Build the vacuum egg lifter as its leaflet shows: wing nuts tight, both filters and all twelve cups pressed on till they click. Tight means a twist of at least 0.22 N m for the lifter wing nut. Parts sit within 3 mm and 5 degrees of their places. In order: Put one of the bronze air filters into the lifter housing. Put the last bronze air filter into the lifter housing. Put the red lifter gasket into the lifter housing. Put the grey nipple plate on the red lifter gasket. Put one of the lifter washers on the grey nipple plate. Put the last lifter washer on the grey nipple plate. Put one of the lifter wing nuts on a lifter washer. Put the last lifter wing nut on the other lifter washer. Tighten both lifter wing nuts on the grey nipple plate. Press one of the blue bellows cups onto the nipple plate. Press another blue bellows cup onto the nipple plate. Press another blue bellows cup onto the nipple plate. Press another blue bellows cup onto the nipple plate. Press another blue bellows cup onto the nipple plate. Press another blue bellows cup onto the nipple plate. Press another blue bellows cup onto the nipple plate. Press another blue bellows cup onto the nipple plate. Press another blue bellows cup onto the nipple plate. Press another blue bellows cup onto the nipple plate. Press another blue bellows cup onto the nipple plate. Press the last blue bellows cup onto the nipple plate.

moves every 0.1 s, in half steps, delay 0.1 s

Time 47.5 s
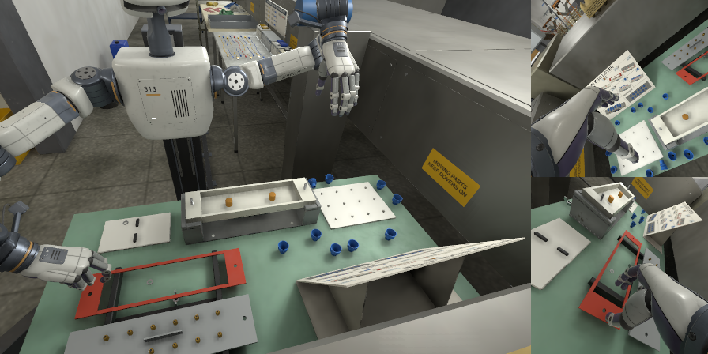C540 R403650327501600501597499524054t515512625i524581626m507581626r490540566l479539560e331605381 L545570413500600500477500597096t515512623i521394624m504394625r487393622l472396602e557566504

R500524500
hold
hold
hold
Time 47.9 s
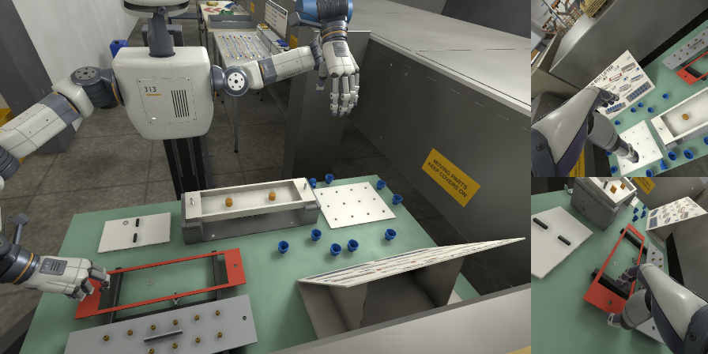C540 R402655326501600500597500524054t515512625i524581626m507581626r490540566l479539560e331607381 L545570413500600500477500597096t515512623i521394624m504394625r487393622l472396602e557566504

hold
Li501500500r500508501l500501501
R500500500 Li502500500m501500500r500538496l502520507
Li502500500m502500500r502563471l505552498
Lr502553451l507562471
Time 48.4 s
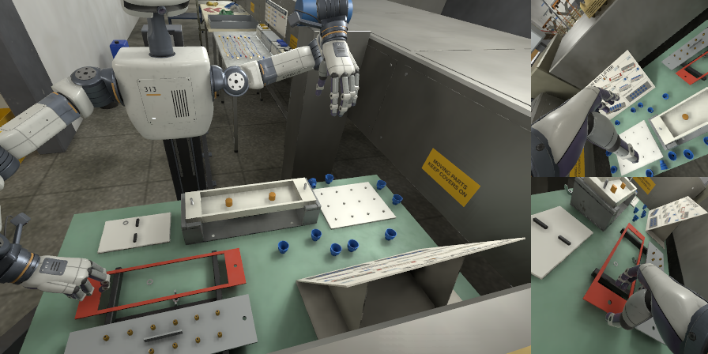C540 R402655326500600500597500524054t515512625i524581626m507581626r490540566l479539560e331607381 L545570413500600500476500597096t515512623i522395624m504394625r487408623l472401605e557566504

Lr502525452l505540452
Lr501504474l502513464
Ll500500483
Lr500500498l500499496
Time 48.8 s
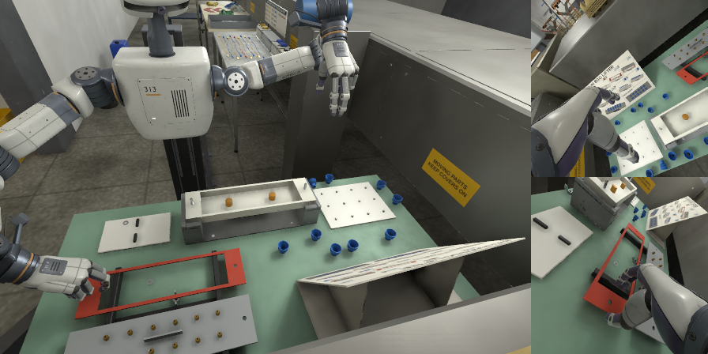C540 R402655326500600500597500524054t515512625i524581626m507581626r490540566l479539560e331607381 L545570413500600500476500597096t515512623i523394624m506394625r490460569l479462565e557566504

Lt500489501i500515501m500512500r500500498l500499497
L498504499t500488501
L497504497t500486501i501512500m500512500
Lt500488500i501511500m500512500
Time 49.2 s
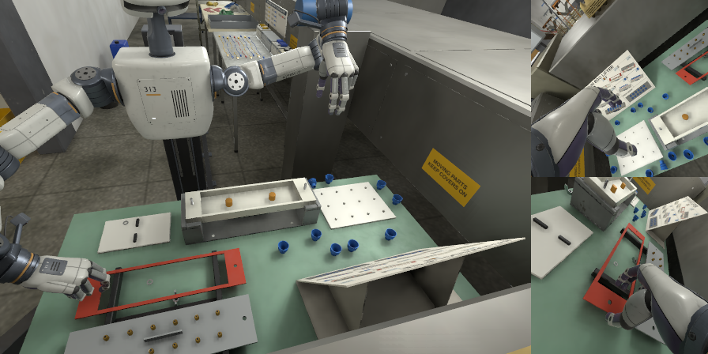C540 R402655326500600500597500524054t515512625i524581626m507581626r490540566l479539560e331607381 L545571413500600500476500597080t515502624i523409625m506405625r490460566l478461560e557566504

Lt500488500i500505500m500512500
Lt500495500i500505500m500505500
Lt500496500i500503500m500505500
Lt500496500i500503500m500502500
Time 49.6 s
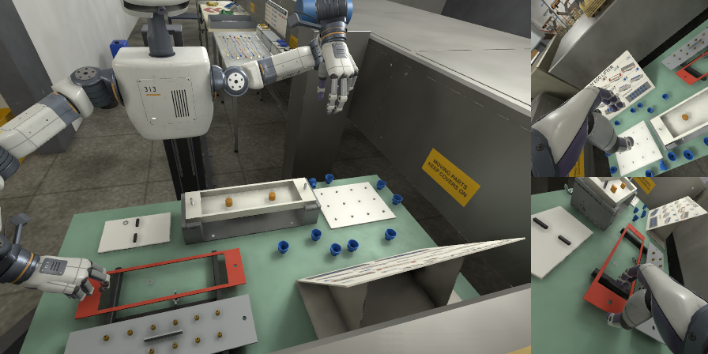C540 R402655326500600500597500524054t515512625i524581626m507581626r490540566l479539560e331607381 L544571412500600500476500597059t515490624i524416625m506416625r490460566l478461560e557566504

L500502500t500499500
L504506499500502502500t500494500i500504500m500504500l501500499
L508512498499504504500t499500500i500501500m500501500l501500500
L514518497500506508500t500501500e506522499
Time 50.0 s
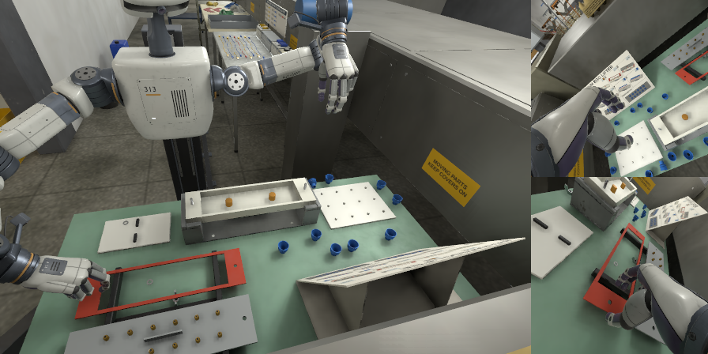C540 R402655326500600500597500524054t515512625i524581626m507581626r490540566l479539560e331607381 L545571412499600500477500597051t515486625i524420626m506420625r490460566l479461559e557566504

L515526494501510512500t500502500i500498500e507528496
L516532490501512514500i500499500e509534494
L515542484500516516500e511546487
L515548478498520517500e512554483
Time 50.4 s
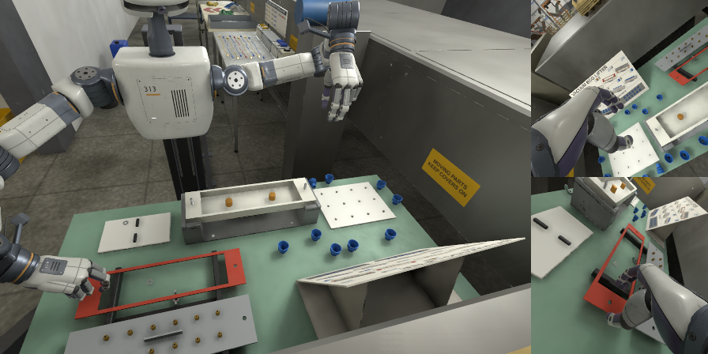C540 R402655326501600500597500524054t515512625i524581626m507581626r490540566l479539560e331607381 L547577411491600500484498599053t515488625i524419626m506419625r490460566l479461560e558572503

L510554473496524519500e515558476
L504558464496526519500
L493564454496530519500e512564456
L483568444494534520500e510562448
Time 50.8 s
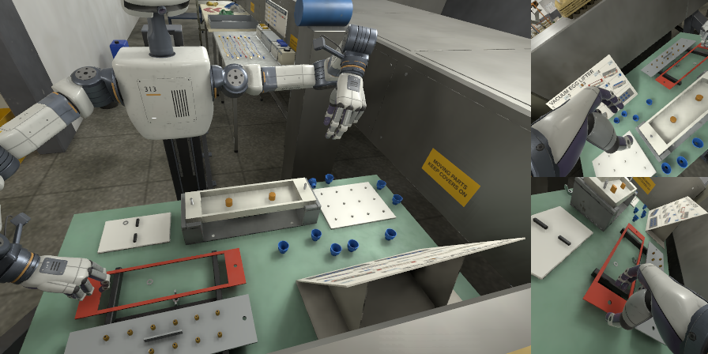C540 R402655326500600500597500524054t515512625i524581626m507581626r490540566l479539560e331607381 L548587405478598501501499600053t515488625i524419626m506419625r490460566l479461560e561583499

L471566437492538518500e506554439
L458562428492542516500e503550427
Re500492498 L444558421491544512500e501542418
L431556416490546511500e495534409
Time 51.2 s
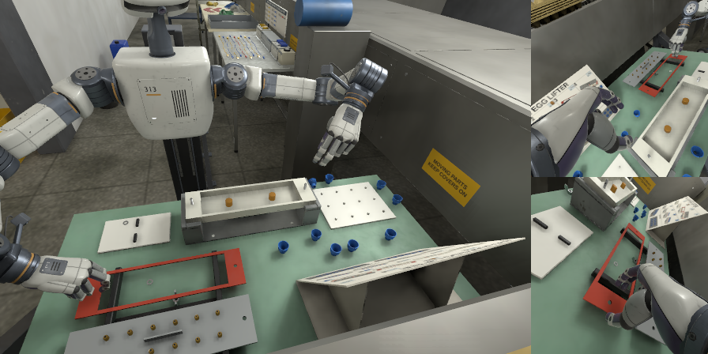C540 R402655326500600500597500524054t515512625i524581626m507581626r490540566l479539560e331607381 L543599394468595503524505597053t515488625i524419626m506419625r490460566l479461560e562595486

L420550414489546507500e490524406
L412544416486548503500e485516401
L404536418485548499500e480502398
L403530422487546497500e476486399
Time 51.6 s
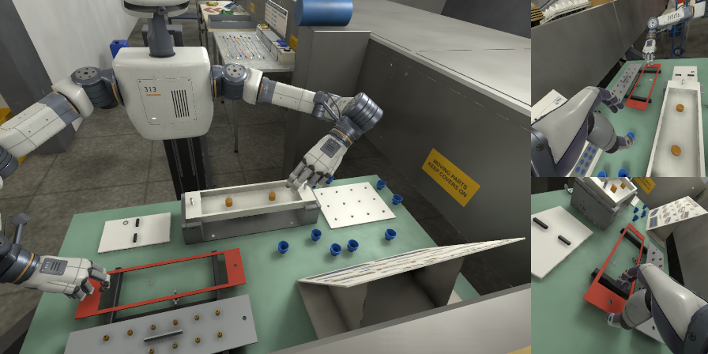C540 R402655326500600500597500524054t515512625i524581626m507581626r490540566l479539560e331606381 L526610375465593508557514581053t515488625i524419626m506419625r490460566l479461560e560600467

L403526428488544493500e473474404
L407520436487542489500e469470411
L412516443487538487500e466464418
L420512449486536485500e464460426
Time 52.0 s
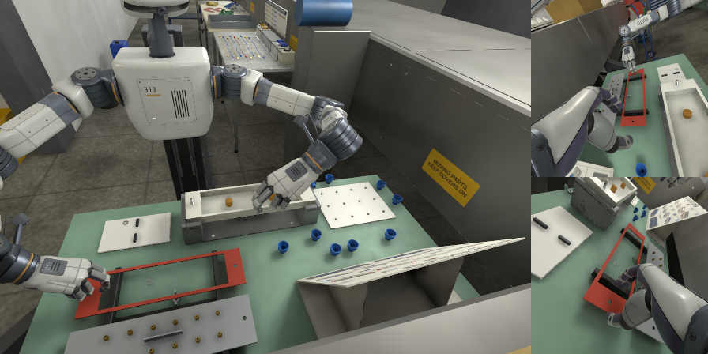C540 R402655326500600500597500524054t515512625i524581626m507581626r490540566l479539560e330606381 L507615361473596510579516559053t515488625i524419626m506419625r490460566l479461560e555596447

Re498498500 L432512456488532482500e464454435
Re498498500 L441508460488530482500e464452443
L451506466488526482500e465454449
L460502470490522484500e468456460
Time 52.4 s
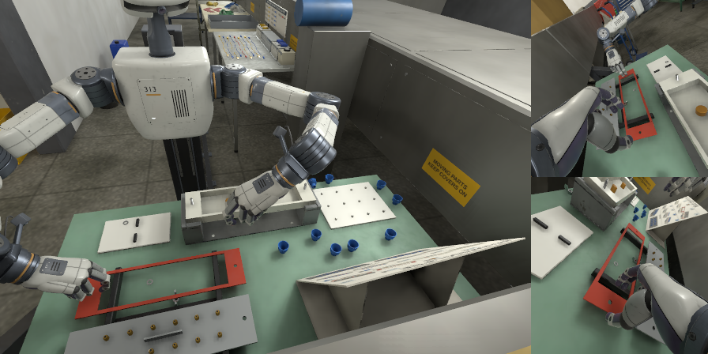C540 R402655326500600500597500524054t515512625i524581626m507581626r490540566l479539560e330606381 L494617353487599506592510538053t515488625i524419626m506419625r490460566l479461560e548588434

L470502476490518484500e471462466
L479500480492514485500e476466475
L484500485493512489500e481474482
L489500490496508493500e488480491
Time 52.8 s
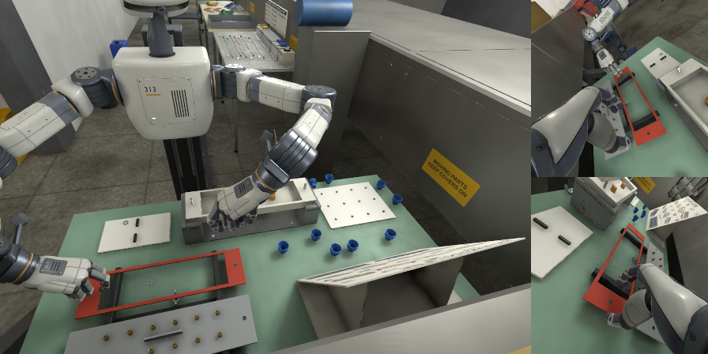C540 R402655326500600500597500524054t515512625i524581626m507581626r490540566l479539560e330606381 L489617348498600502596502527053t515488625i524419626m506419625r490460566l479461560e542580426

L495500495497504497500
L500500498
hold
hold
L500502500
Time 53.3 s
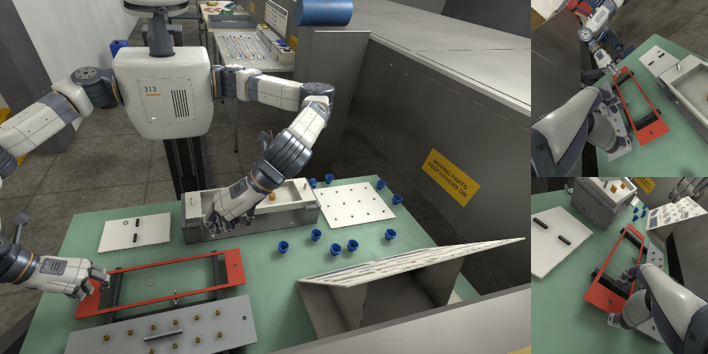C540 R402655326500600500597500524054t515512625i524581626m507581626r490540566l479539560e330606381 L488617347500600500597500524053t515488625i524419626m506419625r490460566l479461560e540577425

L500514500
L500530500
L500560500
L500584500e504536499
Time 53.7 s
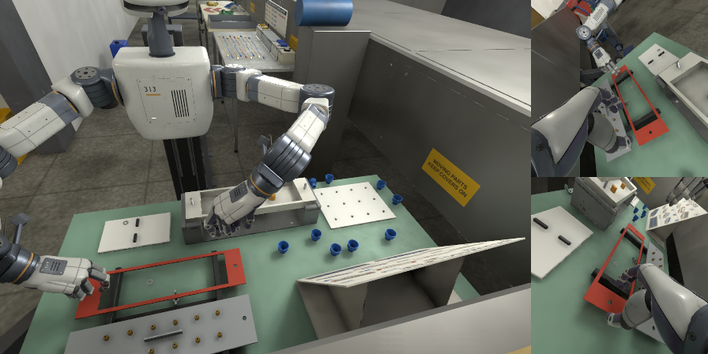C540 R402655326500600500597500524054t515512625i524581626m507581626r490540566l479539560e330606381 L488621347500600500597500524053t515488625i524419626m506419625r490460566l479461560e540579425

L500604500e504542501
Re502504500 L500610500e502544500
L500610502
L500598502
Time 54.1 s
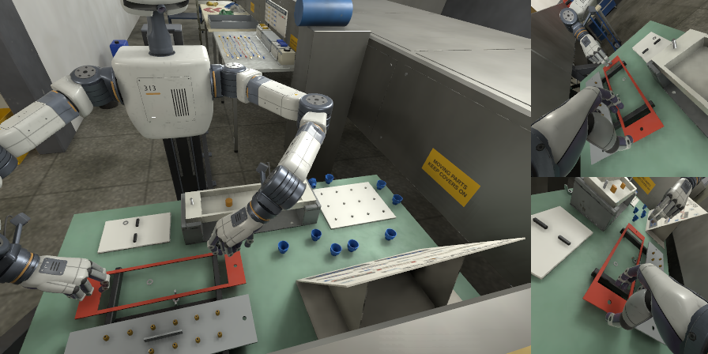C540 R402655326500600500597500524054t515512625i524581626m507581626r490540566l479539560e331606381 L488639347500600500597500524053t515488625i524419626m506419625r490460566l479461560e541586425

L500574500
L500550500
L500524500
hold
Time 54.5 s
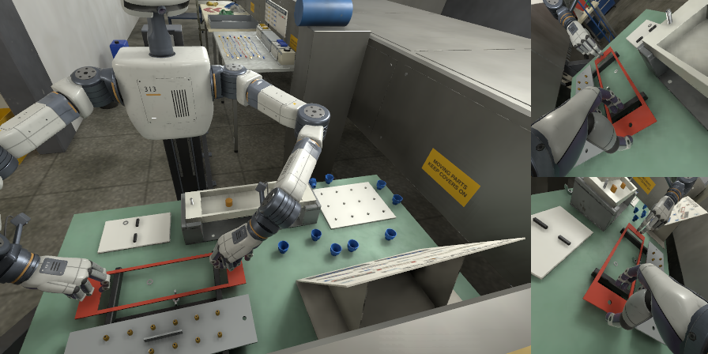C540 R402655326500600500597500524054t515512625i524581626m507581626r490540566l479539560e331606381 L488655347500600500597500524053t515488625i524419626m506419625r490460566l479461560e540595425

hold
hold
R500508498 L500506500
R500516498500498502500 L498516500
R500526500 L498524500
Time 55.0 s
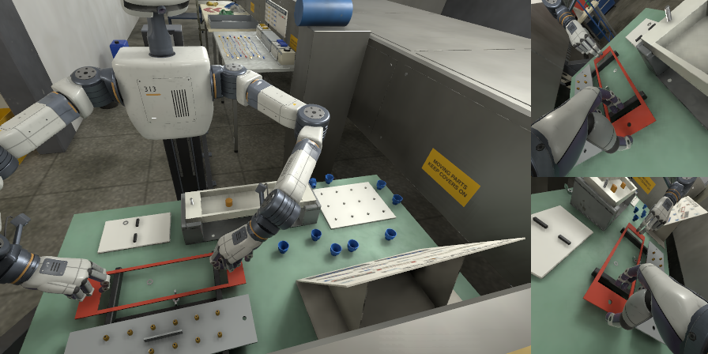C540 R402656326500600500597500524054t515512625i524581626m507581626r490540566l479539560e331606381 L488656347500600500597500524053t515488625i524419626m506419625r490460566l479461560e540595425

R500528500 L500528500
R500526500 L500526500e498504499
R500520500 L500520500
R500512500 L500510500
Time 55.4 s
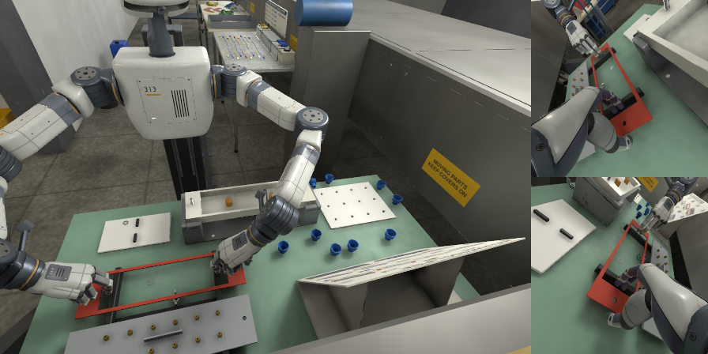C540 R402661325500600500597500524054t515512625i524581626m507581626r490540566l479539560e332609381 L488661347500600500597500524053t515488625i524419626m506419625r490460566l479461560e540597424

L500504500
hold
Rt500506500i500494500m500494500 Lt500494500i500506500m500506500
Rt500512500i500488500m500489500 Lt500498500i500501500m500501500
Rt500504500i500496500m500496500 Lt501491499i500504499m500504499r500500499l500500499
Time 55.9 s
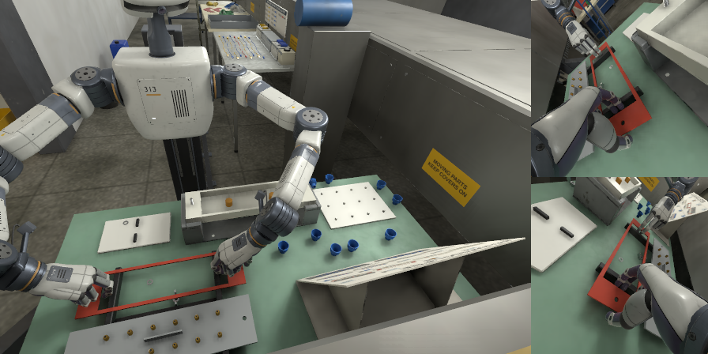C540 R402662325500600500597500524047t515515625i524578626m507578626r490540566l479539560e332609381 L488662347500600500597500524048t515485625i524422626m506422625r490460566l479461560e539598424

Rt500505499i499498499m499498499r500500499l500500499 Lt500496500i500505500m501505500r500499500l500500499
Rt501512497i499495498m499496498r500500497l500500498 Lt500496500i500505500r500500501l500500501
Rt501520495i499491498m499491497l501500497 Li500501500m500501500r500500501l500500501
Rt501518496r500500497l501501497 Lt501489498i499503499m500503498r500500498l500500499
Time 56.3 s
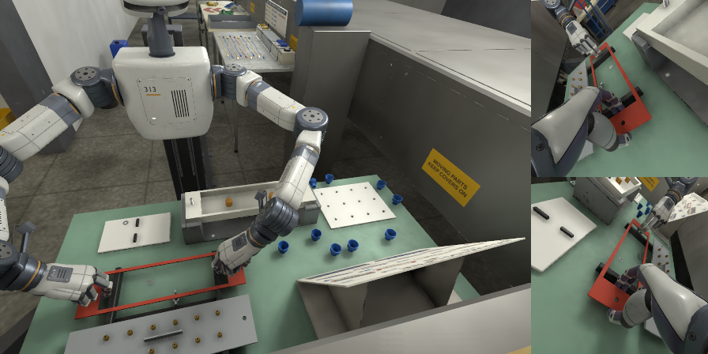C540 R402662325500600500597500524041t515519624i524575625m506575625r490540564l478539558e332609381 L488662347500600500597500524042t515482625i524425626m507425626r490460566l479461560e539598424

Rt501519496i499488498m500489497r500500497 Lt501482496i499506499m499506498r500500497l501500497
Rr500500497l501501498 Lt501480496i499508499m500508498r500500497
Rr500500497l500500498 Lt501480496i499510499m500510498r500500497l501499497
Rr500500497l500500498 Li499511498r500500497
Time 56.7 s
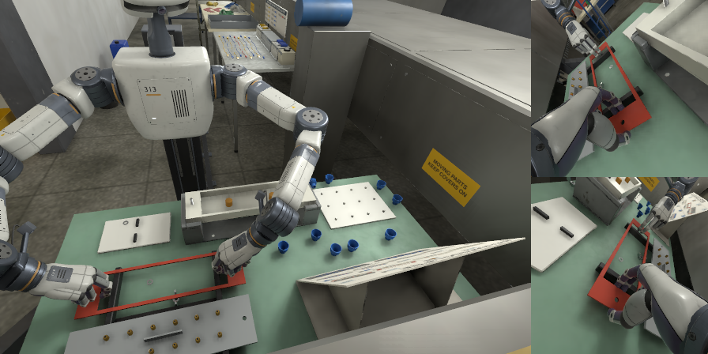C540 R402662325500600500597500524040t515519624i524574625m506574625r490540561l479540555e332609381 L488662347500600500597500524040t515479624i524424625m506424625r490460563l479461557e539598424

Lr500500497l500500498
Rr500501497l500501498 Lr500500497l500500498
hold
R500492500 L500492500t502480495r500499497l500499498
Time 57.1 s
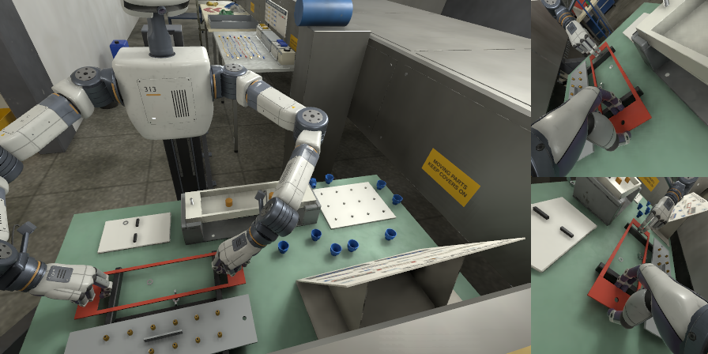C540 R402662325500600500597500524040t515519624i524574625m506574625r490541558l479540552e332609381 L488662347500600500597500524040t515480624i523425625m507425625r490460560l479460554e539598424

R500478500r500501499l500501499 L500478500
R503452505 L503452505
R509424512 L509424512m499510497r500499498l500499498
R522406526i499490498r499501499e489462496 L522406526
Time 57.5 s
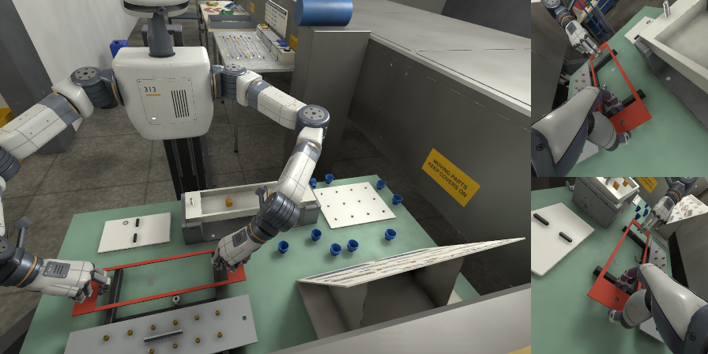C540 R402656326500600500597500524040t515519624i524574625m506574625r490542556l478542551e331608381 L488656347500600500597500524040t516480624i524425625m507425625r490459557l478459552e540596425

R536402541e489458496 L536402541
R551418560502500500500 L551416560r499498499
R565436575e498486499 L565436573e551468576
R573458583e501488498 L573460583e551478586
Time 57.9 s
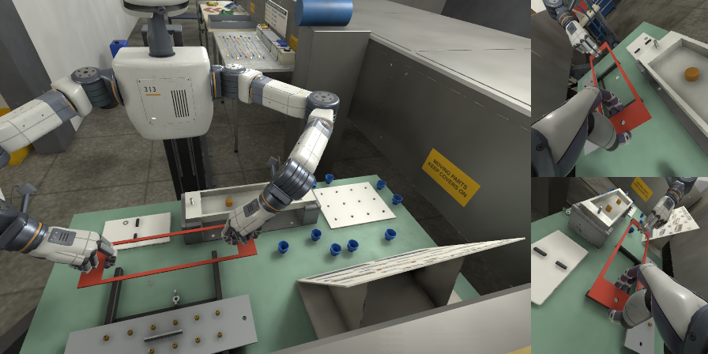C540 R408640333500600500597500524040t515519624i524574625m506574625r490542556l478542551e329601381 L494640355500600499597500524040t515480624i524425625m506425625r490458556l478458551e547588433

R577474589e509490494 L578476588502500500500
R579486592e513496493 L579488590
R579492592e524498488 L579492592
R579494592 L579492592
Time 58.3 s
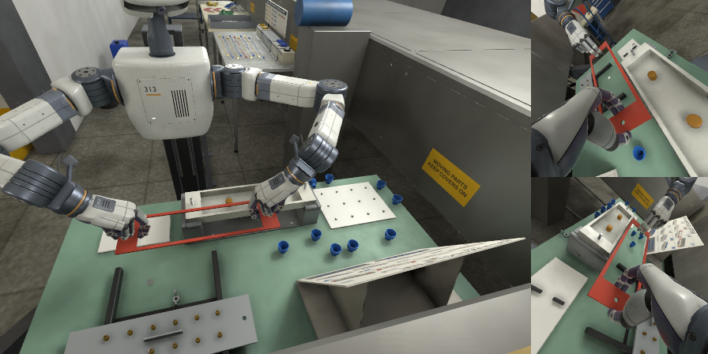C540 R423634350500600500597500524040t515519624i524574625m506574625r490542556l478542551e330599380 L509634372500600500597500524040t515480624i523425625m506425625r490457556l478458551e557585452

R579492592 L579492592
R579492592 L581494592
R579492592 L581492590
R577494589e558486478 L578492588
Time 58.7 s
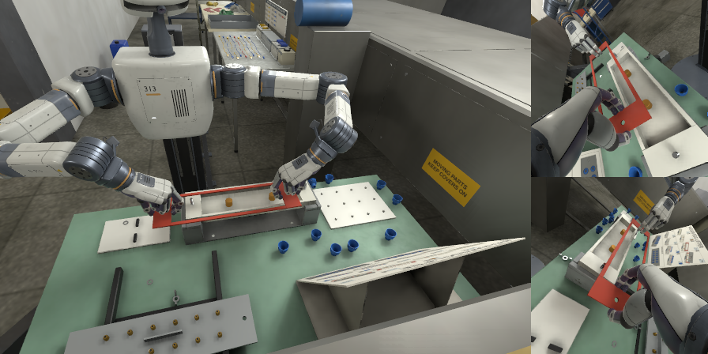C540 R441632371500600500597500524040t515519624i524574625m506574625r490542556l478542551e338598376 L527632392500600500597500524040t515480624i523425625m506425625r490457556l478458551e562586472

R573494583e561484479 L573494583
R556504565e552494486 L556504565
R529518536e530510495 L531520534
R507526511 L509526510
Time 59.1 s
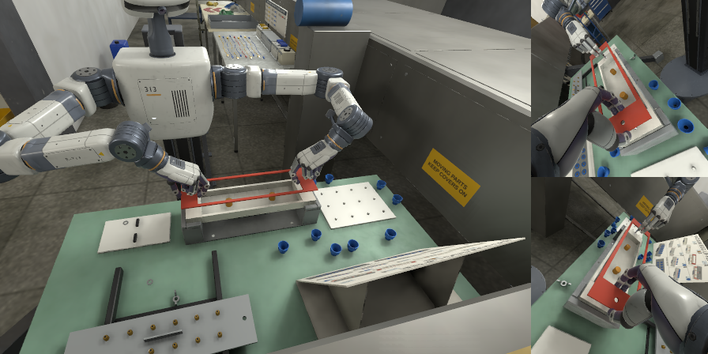C540 R454632386499600500597500524040t515519624i524574625m506574625r490542556l478542551e350596372 L540632407500600499597500524040t515480624i524425625m506425625r490457556l478458551e562587489

hold
L500504498
R500500500
hold
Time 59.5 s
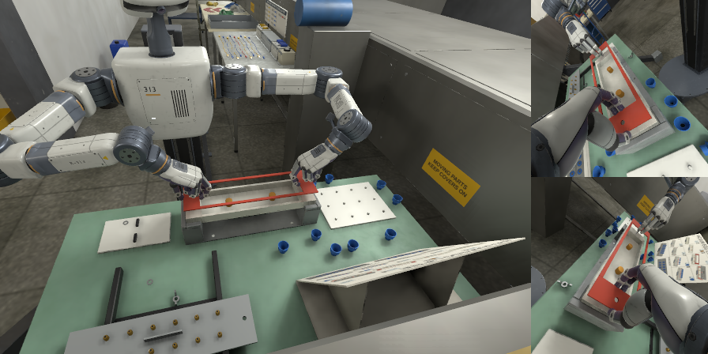C540 R454635386500600501597500524040t515519624i524574625m506574625r490542556l478542551e350598373 L540635407500600500597500524039t515480624i524425625m506425625r490457556l478458551e562587490

L500500500
R500506500 L500506500
R500512500 L500512500
R500514502 L500514502
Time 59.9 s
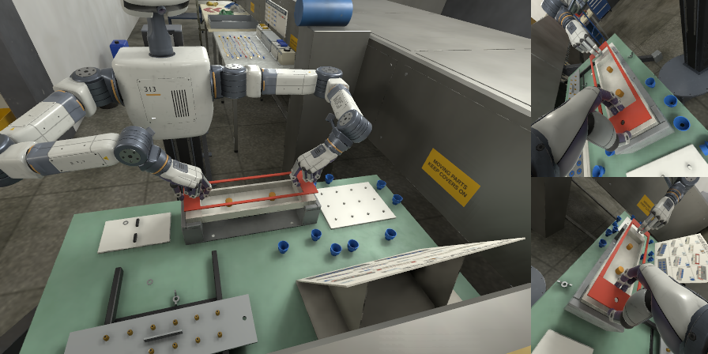C540 R454636386500600500597500524040t515519624i524574625m506574625r490542556l478542551e351599373 L540635407500600500597500524040t515480624i524425625m506425625r490457556l478458551e562587490

R500512500 L500512500
hold
hold
R500500500 L500500500
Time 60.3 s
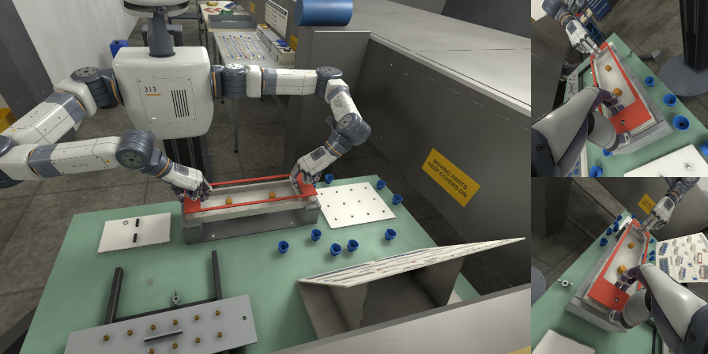C540 R454638386500600500597500524040t515519624i524574625m506574625r490542556l478542551e350600373 L540637407500600500597500524040t515480624i524425625m506425625r490457556l478458551e562587490

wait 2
R500510500 L500510500
R500520500 L500520500
R500526500 L500526500
R500522500t500515497i499492499m500493498 L500524500t501485497i500507499m500507498
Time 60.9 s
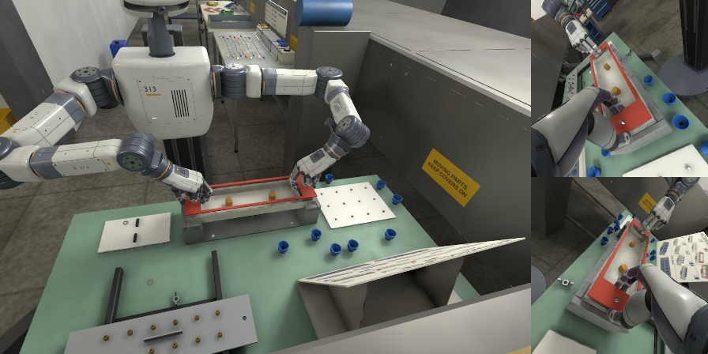C540 R454640386500600500597500524040t515519624i524574625m506574625r490542556l478542551e350601373 L540640408500600500597500524040t515480624i524425625m506425625r490457556l478458551e562588490

R500514500t500505500i500497500m500497500 Lt500495500i500502500m500502500
Rt500499500i500501500m500501500 L500506502t500501500i500499500m500499500
Rt500497500i500503500m500503500 Lt500503500i500497500m500497500
Rt500496500i500505500m500505500 Lt500505500i500495500m500495500
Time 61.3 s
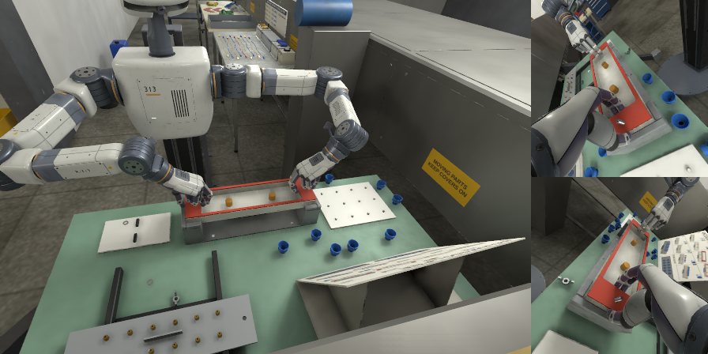C540 R454643386500600500597500524043t515517625i524575625m506575625r490542556l478542551e350603373 L540642408500600500597500524043t515481625i524423625m506423625r490457556l478458551e562588490

Rt500494500i500506500m500506500r500500503l501498502 Lt500507500i500494500m500494500r500502504l500501504
Rt500496500i500504500m500504500r500499504l501498503 Lt500505500i500497500m500497500l500501503
Rr500498507l501498506 Lr500502507l501502506
Rr500500504l500499505 Lr500500504l501501503
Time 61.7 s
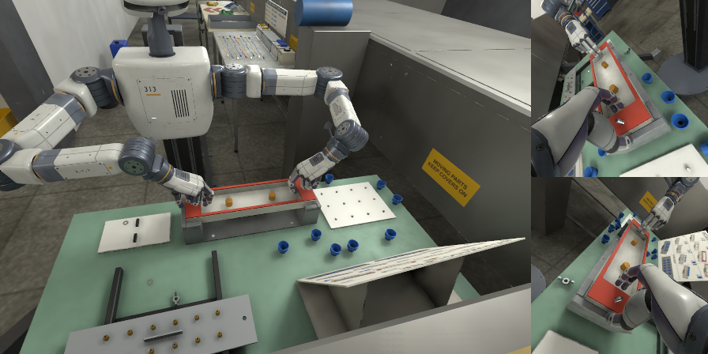C540 R454643386500600500597500524053t515512625i524581625m506581625r490542558l479540553e350603373 L540643408500600500597500524054t515487625i524418625m506418625r490459559l478459554e562588490

Rr500500504 Lr500500504l500500503
Rl500500502 Ll500500502
Rr500500502 Lr500500502
Rr500500502l501500501 Lr500500502
Ll501500501
R500496500r500499501 L500496498r500501501
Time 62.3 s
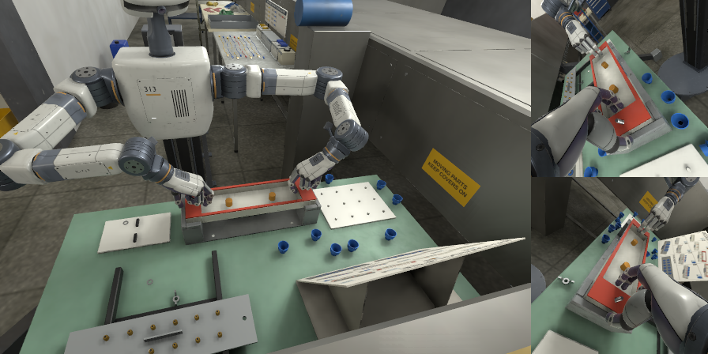C540 R454643386500600500597500524054t515512624i524581625m506581625r490541565l479539559e350603373 L540643408500600500597500524055t515488625i524418625m506418625r490459565l478461559e562588490

R500488500 L500488498
R500476500 L500476500
R500464500 L500464500
R500460500 L500460500
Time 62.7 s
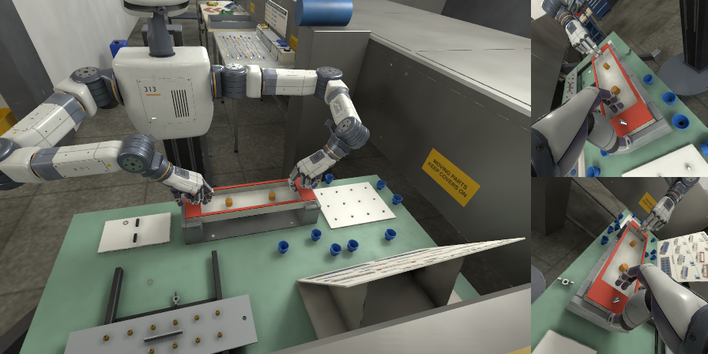C540 R454640386500600500597500524054t515512624i524581625m506581625r490540566l479539559e350602373 L540639408500600500597500524055t515488625i524418625m506418625r490460566l479461559e562588490

R500468500 L500468500
R500482500 L500480500
R500490500
hold
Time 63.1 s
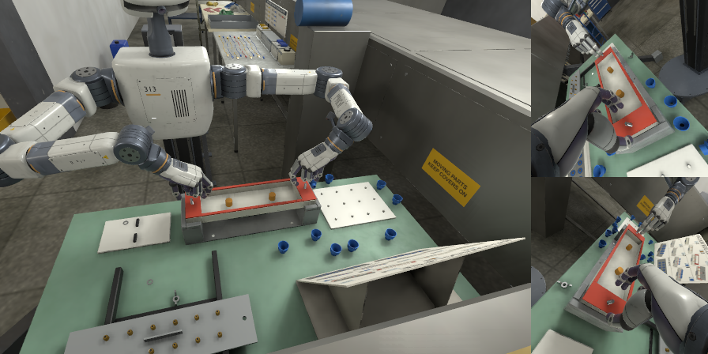C540 R454634386500600500597500524054t515512624i524581625m506581625r490540566l479539559e351599373 L540634408500600500597500524055t515488625i524418625m506418625r490460566l479461559e562587490

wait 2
Li500499500m500501500
Lt500506501i498493501m499510497
Lt500514501i495484501m499529480
Lt500520499i494482499m500535461
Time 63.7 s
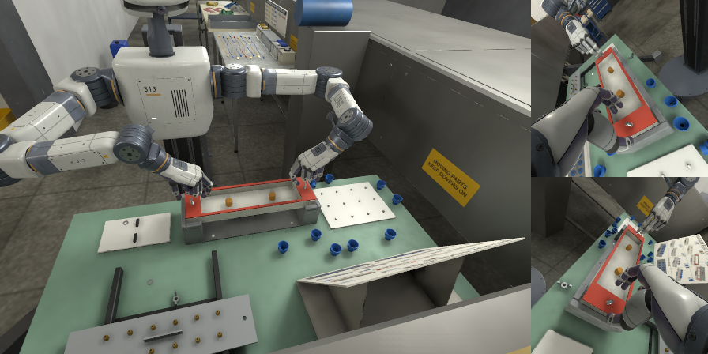C540 R454634386500600500597500524054t515512624i524581625m506581625r490540566l479539559e351599373 L540634407500600500597500524056t515489625i523416626m506421625r490460566l479461559e562587490

Lt500518497i494485497m501524457
Lm501509472
Lt500505499i498496499m501501489
Lm500500496
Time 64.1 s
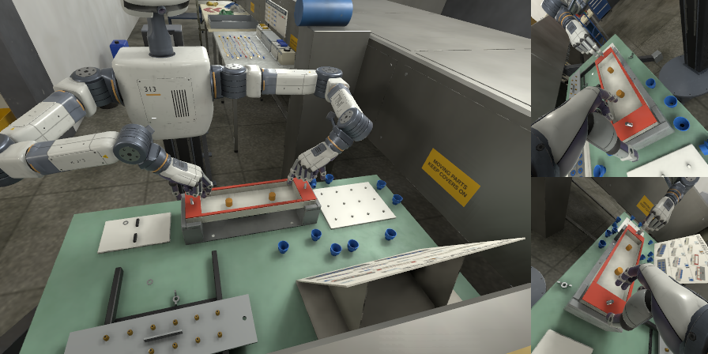C540 R454634386500600500597500524054t515512624i524581625m506581625r490540566l479539559e351599373 L540634407500600500597500524071t515511623i516395624m506456577r490460566l479461559e562587490

Lm500500498
Ri500501500
Rt500495501i498507501m499490496
Rt500487501i495515501m499474483
Rt500480499i494519499m499466464
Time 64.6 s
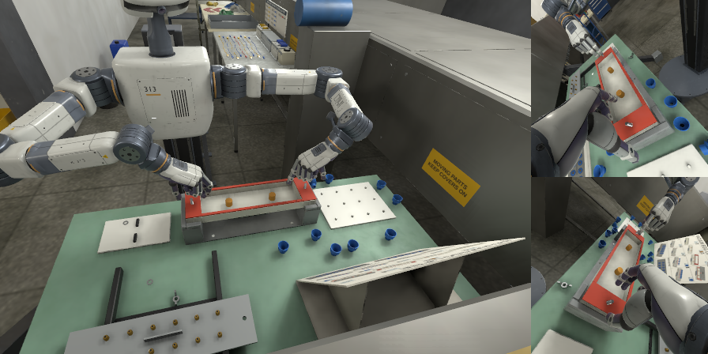C540 R454634386500600500597500524055t515511625i523583626m506579624r490540566l479539559e351599373 L540634407500600500597500524072t515512623i516395624m506456575r490460566l479461559e562587490

Rt500482498i493516497m500475460
Ri498510498m500489470
Rt500495499i498504499m501499487
Rm501499494
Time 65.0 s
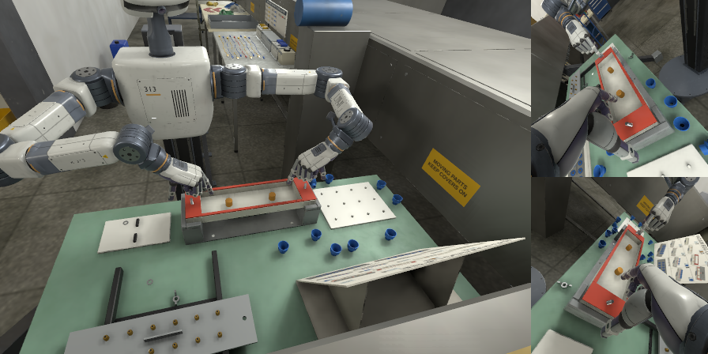C540 R454634386500600500597500524070t515489623i516605624m505544581r490540566l479539559e351599373 L540634407500600500597500524072t515512623i516395624m506456575r490460566l479461559e562587490

Rm501500497
R499502494500502500500t500511501i499490501 L497500495t500485501i499510501
R493504481t500514501i499489501m500500499 L490502482500496500500t500484501i499511502
R484508459500506500500t500514501i499486498 L478506460500492500500t500487499i500513500
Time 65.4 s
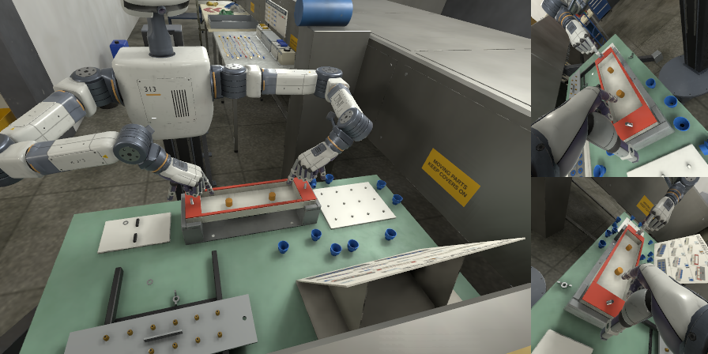C540 R454634386500600500597500524069t515489623i515602625m506544575r490540566l479539559e351599373 L540634407500600500597500524067t515509624i515398625m506456575r490460566l479461559e562587490

R474512432500508500500i500487490 L464510435500484500500t500491493i500512491
R466516409500510500500i501486483e467498508 L453512413500480500500t501489486i500511488e502494432
R461518396500512500500t500500497i501489486e469502509 L445514400500476500500t501490485i501511484
R460518390500514500500t501505493i502490492e475504508 L442514395498474499500t501489489i501510490
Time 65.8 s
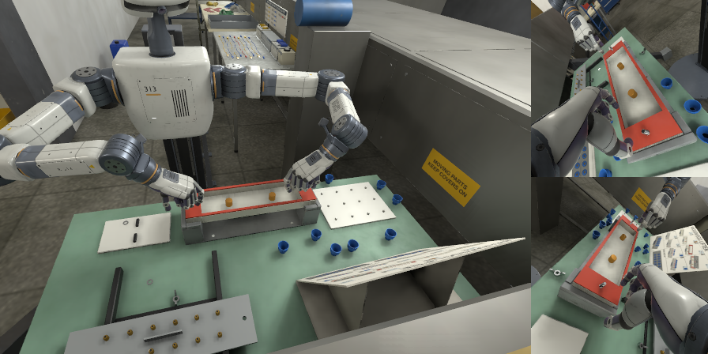C540 R451636377500600500598500520044t515504625i515584619m506544574r490540566l479539559e346599374 L535635398500600500595500531042t515492620i515415620m506456575r490460566l479461559e563587481

R460520390500514500500t501511485i502490498 L442516395498474500500t501489495i502510495
R459520388498514500500t500511484i501489500 L442516393498474500500i501509499
R459518388498512500500t500509488i500495500 L442516393500474500500t500496499i500501499
R459518388498512500500t501509495i500496500 L441516391498474499500t500497498i501504498m500500498r500500498l500500499
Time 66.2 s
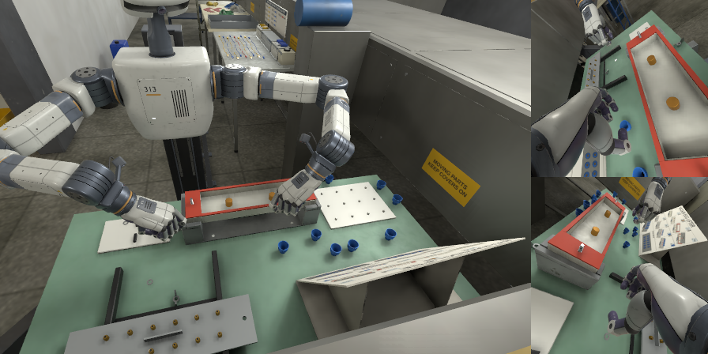C540 R442640353500600501599500510026t516515611i517568608m506544574r490540566l479539559e342601375 L523638375500600501587500549019t517477607i517429608m506456575r490460566l479461559e561586463

R460520390500512500500t501512499 L442516393498474499500t500497500i500505500m500500499r500500501l500500501e466496409
R460520390498514500500t500502499i500497499 L442514393498474500500t500499500i500504501r500500501l500500501e459494407
R460518390498514500500t500499500i500499500 L442514393498474500500t500498501i500503501m500500501r500500501
R457518389498514500500t501501500 L444516392498474500500t500498500
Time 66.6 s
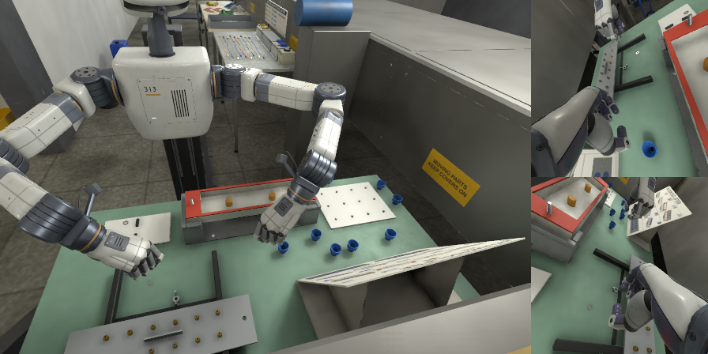C540 R435643333500600501600500503014t517525607i517565608m506543574r490540566l479539559e345602375 L513641356500600501579499561014t517474606i517433607m506456573r490460566l479461559e554586444

R459520388498514500500 L442516393498472499500t501498499i501504498r500500499l500500499
R463524396498512500500t501505500 L444516394498472499500t501492497i502510496m500500497r500500497l500500497
R468534409498510500500t500503499i501497499 L442516393498474499500t500499500i500502500m500501500r500499500l501500500e422500414
R476542434498508500500t500508497i501492497m500500497r500500497l500501498 L444516392500474500500t500501501i499497502m500500501r500500501e409500413
